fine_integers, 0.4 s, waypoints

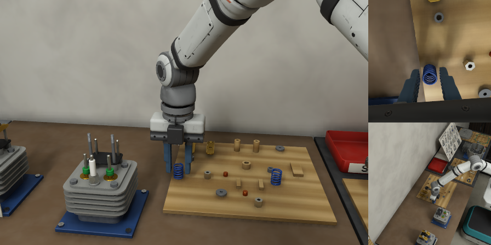R 564 387 36, 0 0 -100, 0 -100 0, 31. Base. Camera -137 285 450, 91 12 -40, 13 -99 0
56413,38710,3600,31388,4,38,3071,0,0,0

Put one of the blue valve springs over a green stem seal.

56415,38705,3594,31395,4,51,971,-21,1,0
